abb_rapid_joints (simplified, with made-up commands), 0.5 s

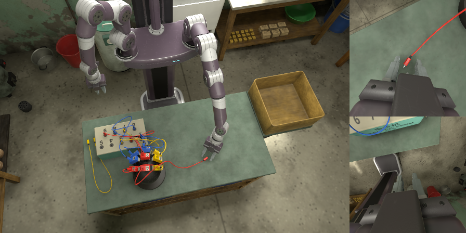R joints 51 -6 49 120 0 17 -50, 209 -369 251, 0 0 -100, 0 -100 0, 26. L joints 5 78 31 30 52 28 -89, 645 152 48, 39 -35 -86, -65 -76 1, 43. Torso joints 848. Base. Camera 969 -120 1446, -40 9 -91, 21 98 1
T_ROB_R: MoveAbsJ [50.7,-6.1,48.6,119.7,-0.1,17.5,-50.4], v10, fine, tool0;
T_ROB_R: g_MoveTo 26.3;
T_ROB_L: MoveAbsJ [4.7,77.9,30.7,30.3,52.2,28.4,-89.1], v10, fine, tool0;
T_ROB_L: g_MoveTo 43.3;
Set_torso [847.9];
Set_base [0.0,0.0,0.0];

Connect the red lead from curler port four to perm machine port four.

T_ROB_R: MoveAbsJ [50.7,-6.0,48.6,119.7,-0.2,17.5,-50.2], v10, fine, tool0;
T_ROB_L: MoveAbsJ [4.5,78.5,30.4,29.7,52.2,28.1,-89.0], v10, fine, tool0;
